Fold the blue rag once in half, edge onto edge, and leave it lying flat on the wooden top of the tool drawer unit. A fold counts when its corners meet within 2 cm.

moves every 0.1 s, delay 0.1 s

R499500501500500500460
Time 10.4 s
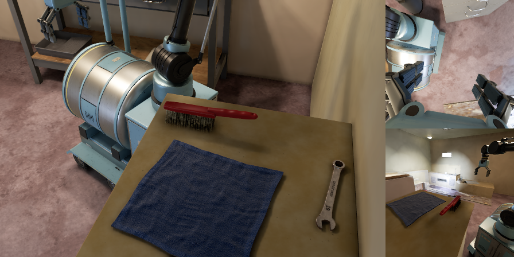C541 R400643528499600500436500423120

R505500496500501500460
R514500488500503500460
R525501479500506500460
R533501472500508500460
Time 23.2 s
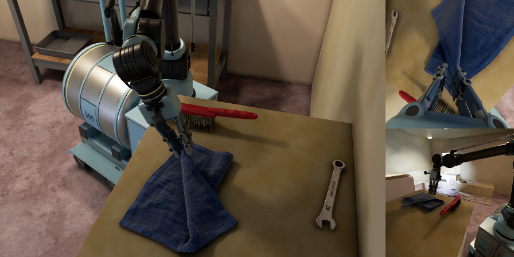C541 R494666419537592491408538507018

R520498468499484509500
R521499468499483509500
R522500466498483509500
R523502465498484509500
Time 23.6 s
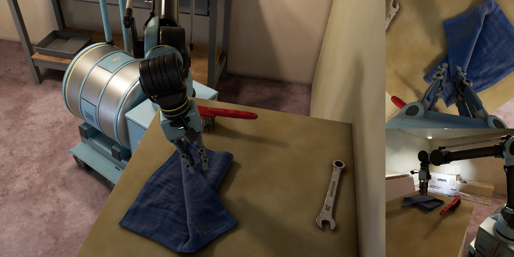C541 R503666405526597497404525485018

R522502466498484509500
R521503468499484509500
R519503471499484509500
R518506472498485509500
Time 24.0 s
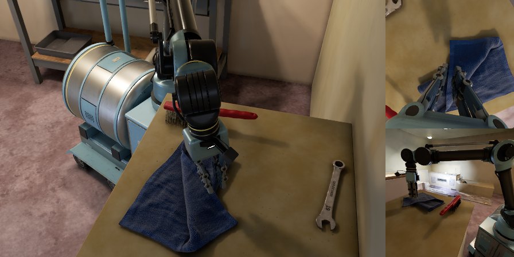C541 R512667391513599501408512463018

R517508474498487508500
R515513477499490505500
R513518481499493503500
R507520487499495503500
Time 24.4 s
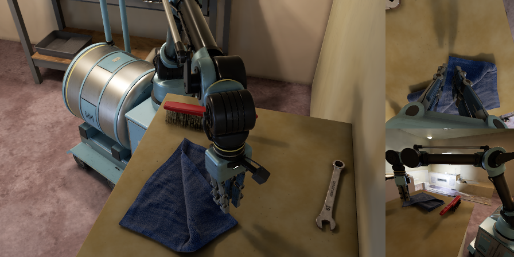C541 R519671380503600501415503447018

R504517494499496502500
R501510498500498501500
R500503500
hold
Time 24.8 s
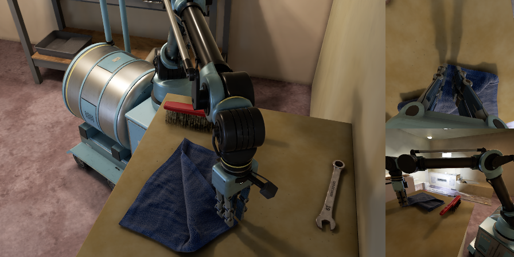C541 R521678377500600500417500444018

hold
hold
hold
hold
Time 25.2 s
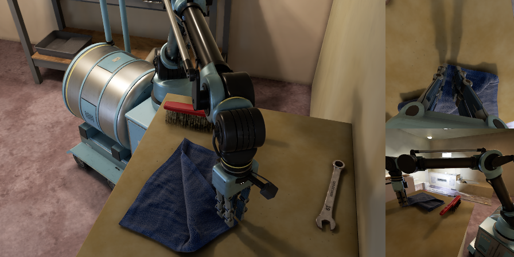C541 R521678378500600500417500444018

hold
R499498501
hold
hold
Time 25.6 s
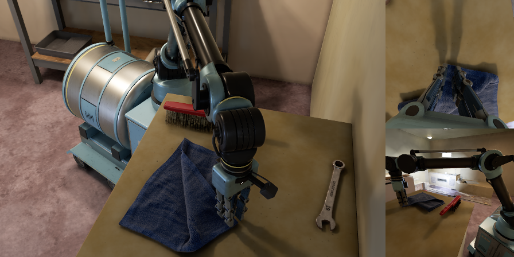C541 R521678378500600500417500444018

hold
R499500501500500500522
R498502501
R498503502
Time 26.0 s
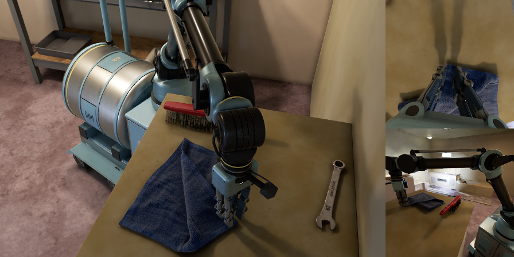C541 R521678378500600500417500444029

R498503502499500500500
R499504502
R499505501
R499505500
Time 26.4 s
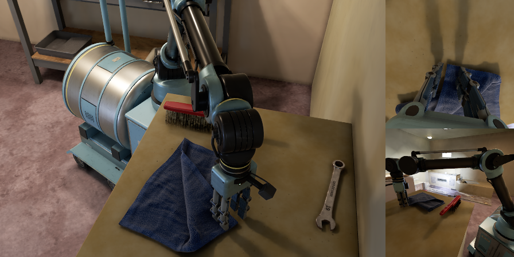C541 R520680378500600500417500444040

R499505500
R499505500
R499505501
R499505501
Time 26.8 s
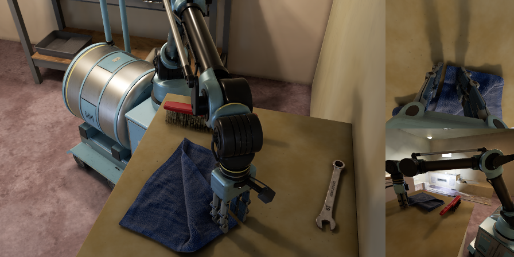C541 R520682378500600500417499444040

R499499501
hold
hold
hold
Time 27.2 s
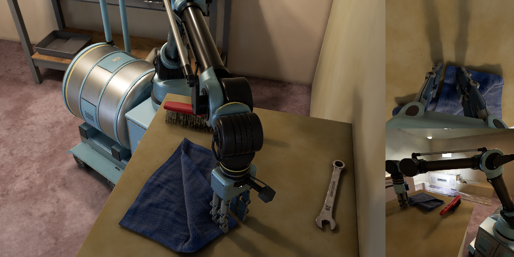C541 R520682378499600499417499444040

R500499500
hold
R499500500500500500460
hold
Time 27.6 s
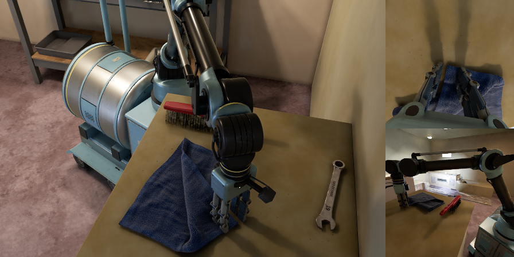C541 R520682378500600499417499444040

hold
hold
hold
R500500501
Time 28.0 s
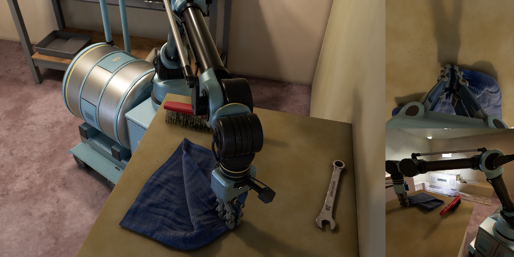C541 R520682378499600499417499444004

hold
R499500501
R499501500
hold
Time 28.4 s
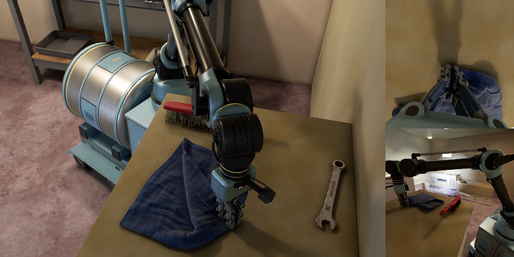C541 R520683378500600499417499444004

hold
hold
hold
hold
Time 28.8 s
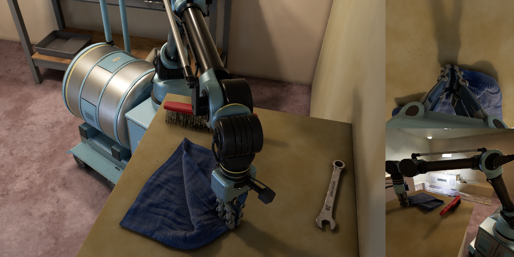C541 R520683378499600500417499444004

R499502501
hold
hold
hold
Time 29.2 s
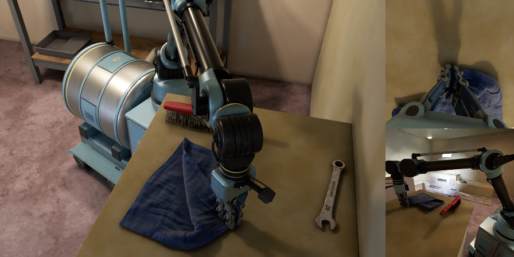C541 R520683378500600499417499444004

R497491500501502499500
R495482500501504499500
R489471501501507499500
R484464502500510500500
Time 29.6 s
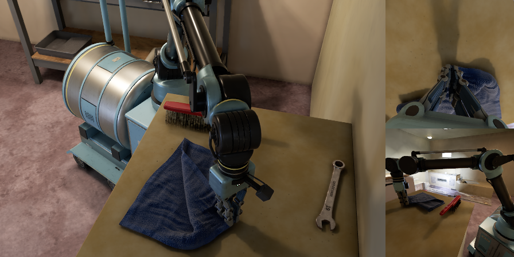C541 R519678378500600500415501447004

R476459502500513499500
R470460501501516498500
R465466501502517495500
R463473501503517492500
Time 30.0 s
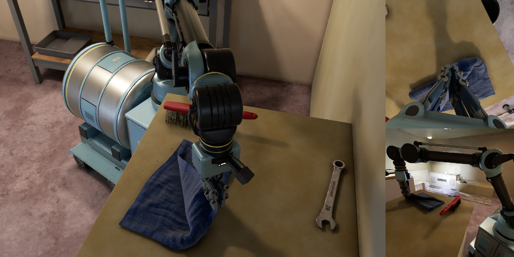C541 R510663379503600501407503464004

R461480501503516490500
R460485501502516489500
R460491501502516489500
R459496501501517489500
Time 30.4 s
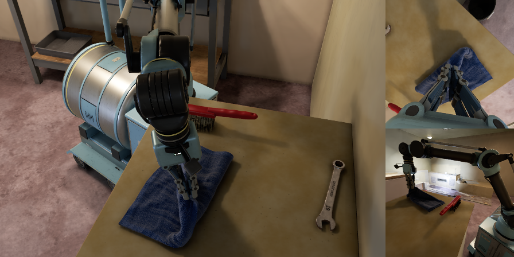C541 R494655379517598503403517486004

R459503500501517490500
R460507501500517490500
R462514500499516489500
R463520500499516489500
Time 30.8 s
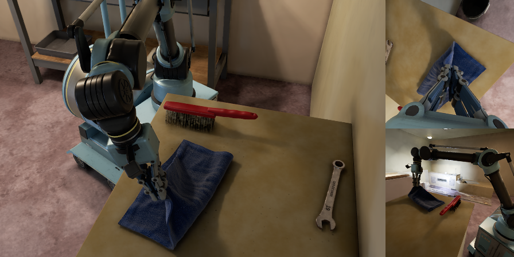C541 R478657379532595497406532509004

R465527500498515488500
R468531500497514489500
R474533501497513490500
R482532501498511491500
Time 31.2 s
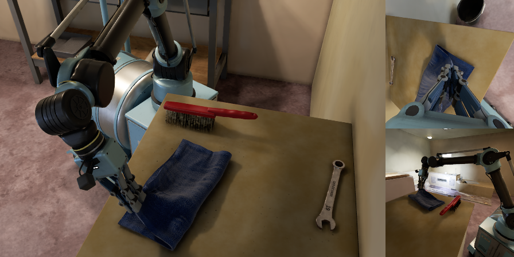C541 R465669379545588486416547526004

R489527501498508494500
R493520501499505498500
R497510501500503500500
hold
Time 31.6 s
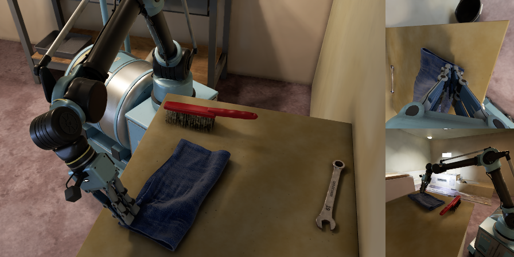C541 R461680379549585479422553533004

hold
R500499501
hold
hold
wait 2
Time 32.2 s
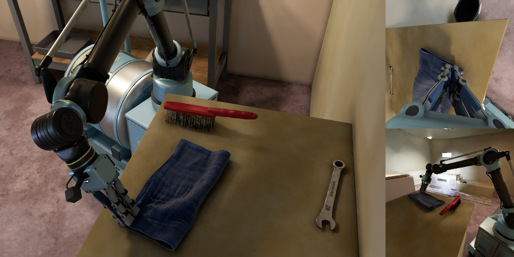C541 R461680379549585479422553534004

hold
R498498501500500500514
R495496502501500501500
R491497504502500505500
R488499505504500509500
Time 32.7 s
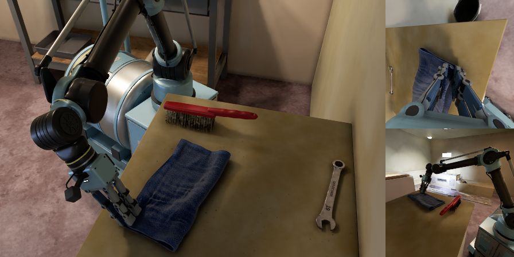C541 R461680379548585479422552534019

R489500506506500513500
R490500505507500515500
R492500504507500516500
R492501503506500516500
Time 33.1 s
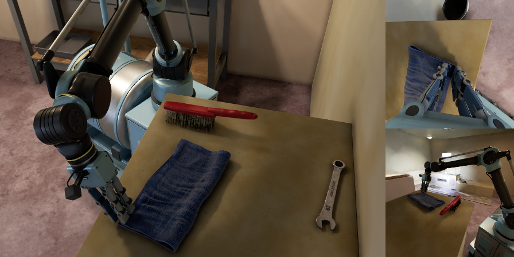C541 R456680381534593486415537537018

R495503503506500515500
R495504502506500514500
R498503501504500509500
hold
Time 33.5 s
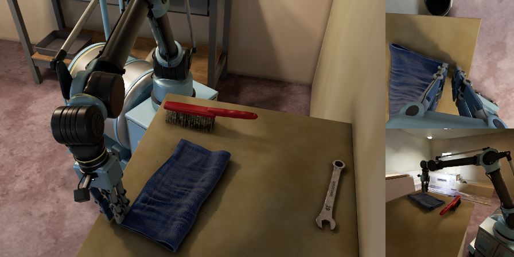C541 R454681382514599495409515540018

hold
hold
R499486501500500500540
R499472501500500500540
